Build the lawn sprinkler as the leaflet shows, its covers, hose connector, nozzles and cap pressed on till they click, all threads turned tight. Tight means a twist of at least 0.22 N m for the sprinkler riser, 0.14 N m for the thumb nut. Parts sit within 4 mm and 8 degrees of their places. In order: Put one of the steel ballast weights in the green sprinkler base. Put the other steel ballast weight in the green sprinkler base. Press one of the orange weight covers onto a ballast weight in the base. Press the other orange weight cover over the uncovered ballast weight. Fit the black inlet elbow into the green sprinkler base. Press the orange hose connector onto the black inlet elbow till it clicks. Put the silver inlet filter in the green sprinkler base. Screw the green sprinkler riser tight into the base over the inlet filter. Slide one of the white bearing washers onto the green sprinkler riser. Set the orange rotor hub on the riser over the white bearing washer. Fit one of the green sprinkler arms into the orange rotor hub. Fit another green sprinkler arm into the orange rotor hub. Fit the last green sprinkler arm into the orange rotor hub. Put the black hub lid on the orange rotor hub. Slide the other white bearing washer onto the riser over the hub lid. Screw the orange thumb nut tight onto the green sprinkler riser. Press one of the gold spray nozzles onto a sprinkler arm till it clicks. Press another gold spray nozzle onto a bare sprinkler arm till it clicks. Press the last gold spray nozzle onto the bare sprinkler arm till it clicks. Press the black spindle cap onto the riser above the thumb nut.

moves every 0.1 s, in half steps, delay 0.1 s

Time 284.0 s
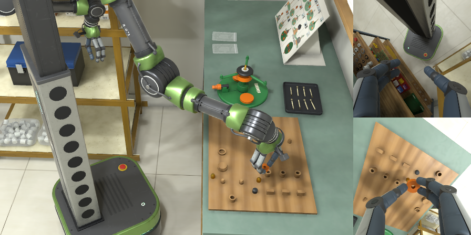C544 R568782489500600499419500442018t500482645i512517646m488517646e483722528 L409790648509592461437536569049t500534646i512468646m488467647e337708629

R500484577502402501500
R500488577502402501500
R500492577502404501500
R498492578500404500500
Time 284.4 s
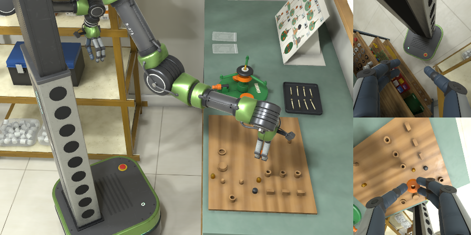C544 R568779501501600499462500408018t500482645i512517646m488517646e487721529 L409790648509592461437536569049t500534646i512468646m488467647e337708629

R497490582492408490500
R496490586483414477500
R493492587476418465500
R492492585472420459500
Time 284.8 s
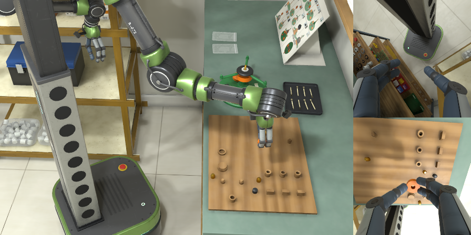C544 R568778514509600496512494401018t500482645i512517646m488517646e488721534 L409790648509592461437536569049t500534646i512468646m488467647e337708629

R491492580467420460500
R492494577466420464500
R493494571465418470500
R496494567465416476500
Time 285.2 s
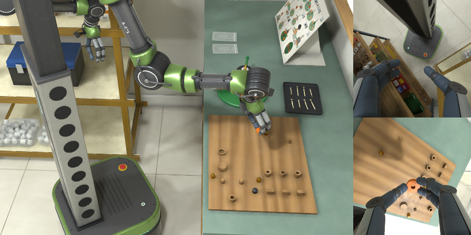C544 R568777527534593488551470419018t500482645i512517646m488517646e477727544 L409790649509592461437536569049t500534646i512468646m488467647e337708629

R497494564464414480500
R496494561464412486500
R497496559463412490500
R497496557464412495500
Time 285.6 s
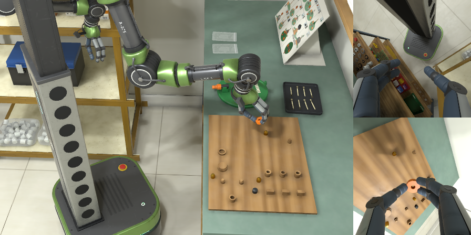C544 R568776537550586490577451460018t500482645i512517646m488517646e470730549 L409790649509592461437536569049t500534646i512468646m488467647e337708629

R498494555463412498500
R498494555464412503500
R499494556462412509500
R501494556464412511500
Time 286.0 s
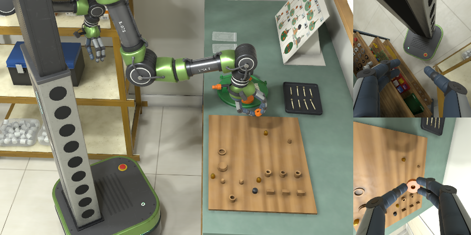C544 R568775547554584499584447512018t500482645i512517646m488517646e467731552 L409790649509592461437536569049t500534646i512468646m488467647e337708629

R501492558463412515500
R500492560464414519500
R501492565465414524500
R501492566466416528500
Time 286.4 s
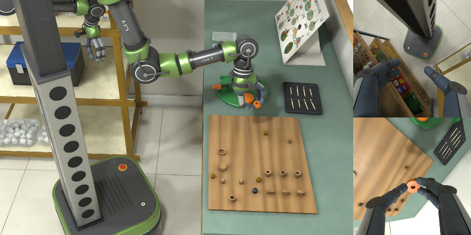C544 R568774556545589506569462561018t500482645i512517646m488517646e470730555 L409790649509592461437536569049t500534646i512468646m488467647e337708629

R502492571468416533500
R503490575469418537500
R503490582474418543500
R504490586478418544500
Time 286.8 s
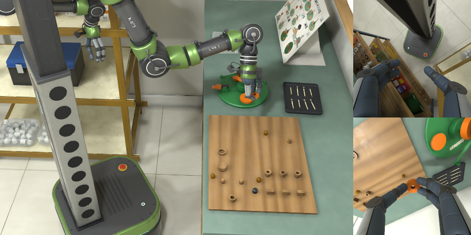C544 R568773568524597505536486592018t500482645i512517646m488517646e477728560 L409790649509592461437536569049t500534646i512468646m488467647e337708629

R502490585481416538500
R500490585486414527500
R499492581491410516500
R498492576496406507500
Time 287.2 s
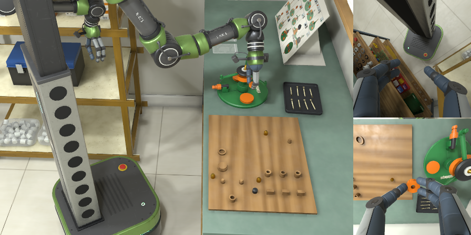C544 R569772582502600500491500600018t500482645i512517646m488517646e485723568 L409790649509592461437536569049t500534646i512468646m488467647e337708629

R497492574499404502500
R497492574501404498500
R497492574502404499500
R499492574501404498500
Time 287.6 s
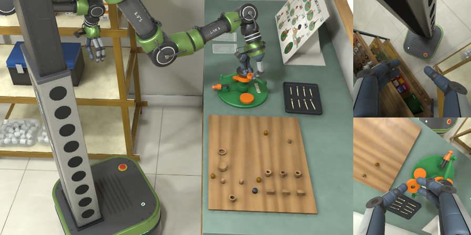C544 R568771595500600500440500580018t500482645i512517646m488517646e482724570 L409790649509592461437536569049t500534646i512468646m488467647e337708629

R499492574500404500500
R499492572500404500500
R499492572502404499500
R497494572502406499500
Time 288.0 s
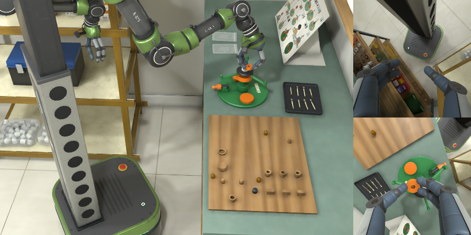C544 R568770607500600499407500537018t500482645i512517646m488517646e478726571 L409790649509592461437536569049t500534646i512468646m488467647e337708629

R498502570502412499500
R499510566501422498500
R499524551500446500500
R498534537500470500500
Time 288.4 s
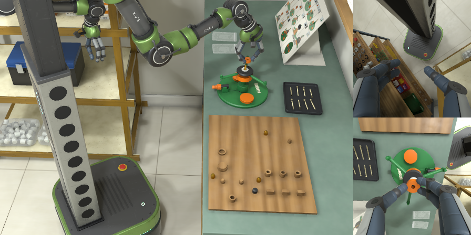C544 R568771619500600499401500489018t500482645i512517646m488517646e478726572 L409790649509592461437536569049t500534646i512468646m488467647e337708629

R499528520
hold
hold
R499500498502500499500
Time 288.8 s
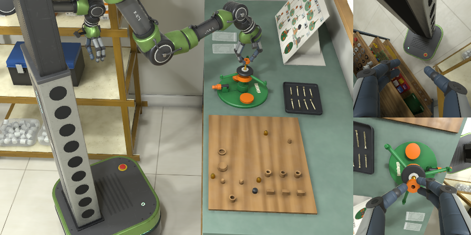C544 R568775623500600499402500481018t500482645i512517646m488517646e478725573 L409790649509592461437536569049t500534646i512468646m488467647e337708629

hold
hold
R498498499500500500500
hold
hold
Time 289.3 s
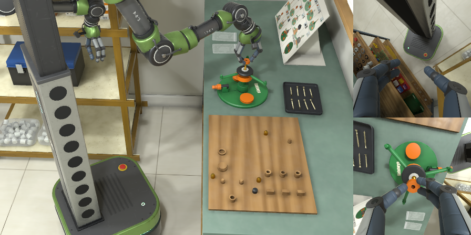C544 R569775622500600500402500481018t500482645i512517646m488517646e478725573 L409790649509592461437536569049t500534646i512468646m488467647e337708629

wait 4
R499498498
R497498495
hold
hold
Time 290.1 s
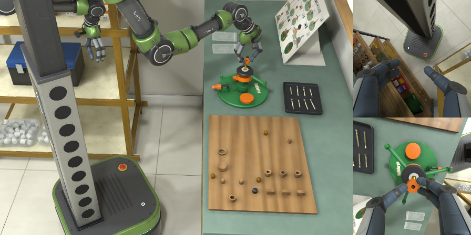C544 R568775622500600500402500481018t500482645i512517646m488517646e478725573 L409790649509592461437536569049t500534646i512468646m488467647e337708629

hold
hold
R499506498496500507500
R499510498491500512500
R499516498
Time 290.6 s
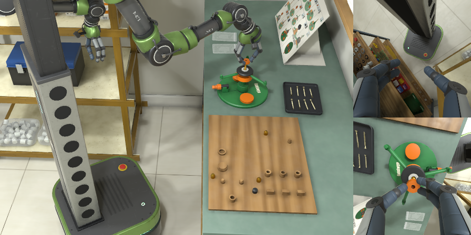C544 R568775622500600500402499481018t500482645i512517646m488517646e478725573 L409790649509592461437536569049t500534646i512468646m488467647e337708629

R497516497494500507500
R496514499
R498510499
R498516499
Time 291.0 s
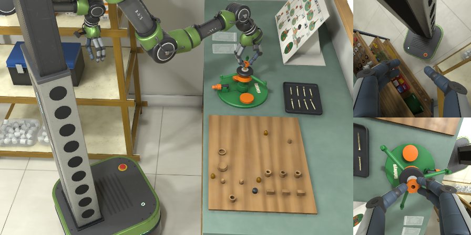C544 R568778622494600496402494481018t500482645i512517646m488517646e481724575 L409790649509592461437536569049t500534646i512468646m488467647e337708629

R499520498
R499522498
R499516498
R499510498
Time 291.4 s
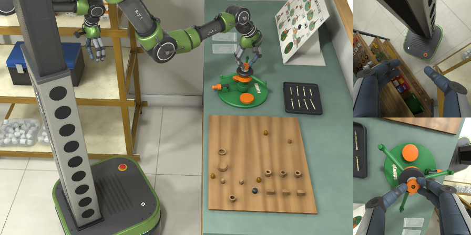C544 R568781622494600496402494481018t500482645i512517646m488517646e481724575 L409790649509592461437536569049t500534646i512468646m488467647e337708629

hold
Rt500509498i500491497
hold
hold
R499500498500526500500
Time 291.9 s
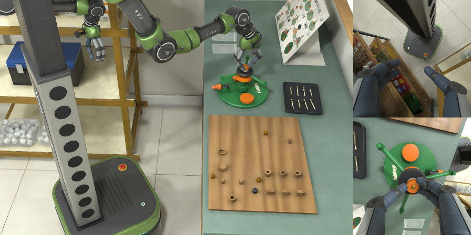C544 R568782622495600496402494481017t500483645i512517646m488518646e481724575 L409790649509592461437536569049t500534646i512468646m488467647e337708629

R497502497500554500500
R497502495500588500500
R497502495500612500500
R497502495500628500500
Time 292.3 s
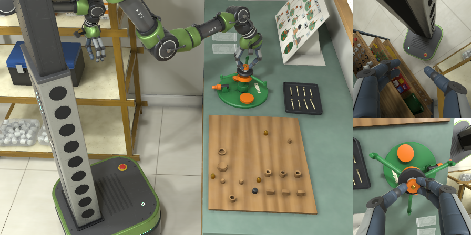C544 R568782622493600498401494512017t500482645i512516646m488517646e482723576 L409790649509592461437536569049t500534646i512468646m488467647e337708629

R497502495500634500500
R497500495500636500500
R497500497498636499500
R497500497498636501500
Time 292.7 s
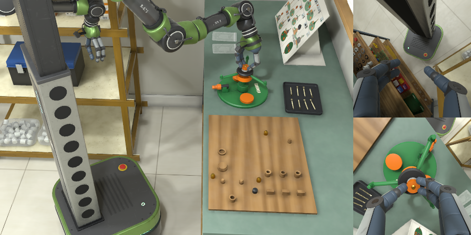C544 R568782621494600504435493576017t500483645i512516646m488518646e488718582 L409790649509592461437536569049t500534646i512468646m488467647e337708629

R497500497498634501500
R497500497499634502500
R496500499500634500500
R496500499500624500500
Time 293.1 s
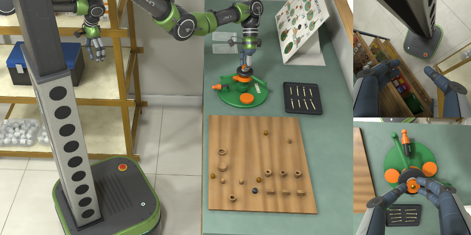C544 R567782621498600507505494600017t500483645i512517646m488517646e498710588 L409790649509592461437536569049t500534646i512468646m488467647e337708629

R498502499499606502500
R499502498499570502500
R501502498501538502500
hold
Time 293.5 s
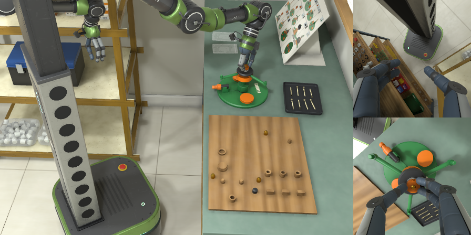C544 R567782621501600506557494582017t500483645i512517646m488517646e505704589 L409790649509592461437536569049t500534646i512468646m488467647e337708629

hold
hold
hold
R501500498494498500500t500505498i500495498m500496499
R500496500487492501500t500499500i500499500m500499500
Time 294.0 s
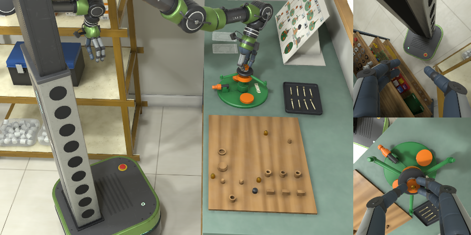C544 R567782621501600506560494580017t500483645i512517646m488517646e506703589 L409790649509592461437536569049t500534646i512468646m488467647e337708629

R500496500487470501500t500498500i500501500m500501500
R501498498492444500500t500497500i500502500m500503500
R501500498498410499500t500497500i500504500m500504500
R499498498500386500500t500495500i500506500m500506500
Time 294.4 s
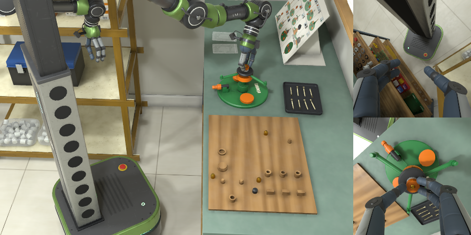C544 R567782622500600500549500587021t500480645i512518647m488519646e506701592 L409790649509592461437536569049t500534646i512468646m488467647e337708629

R499498498500370500500m500503500
R496496499498364499500m500502500
R499498498498362499500
R499498498499362498500
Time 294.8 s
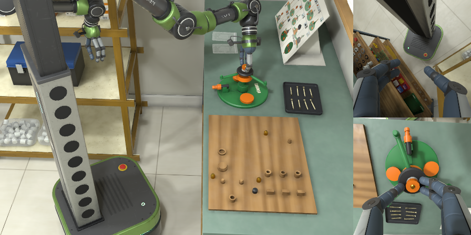C544 R568782621499600501483499598031t500475645i512524647m488523646e496711589 L409790649509592461437536569049t500534646i512468646m488467647e337708629

R501500498501362498500
R499498498501362498500
R499498498501362498500
R499498498501364498500
